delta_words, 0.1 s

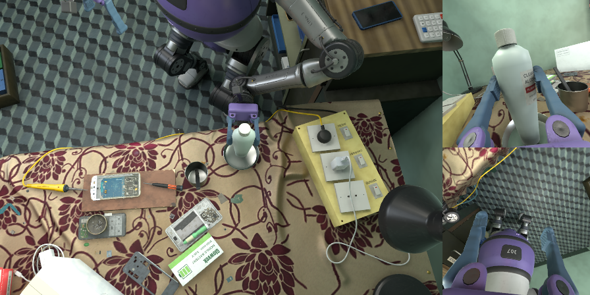R -294 696 606, 0 100 0, -78 0 62, 100. L 61 899 355, -3 -31 -95, -100 0 4, 59. Camera 1029, 0 94 34, 100 0 0

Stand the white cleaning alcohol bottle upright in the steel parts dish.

R right 0 L right 0 tipright 1 open 10
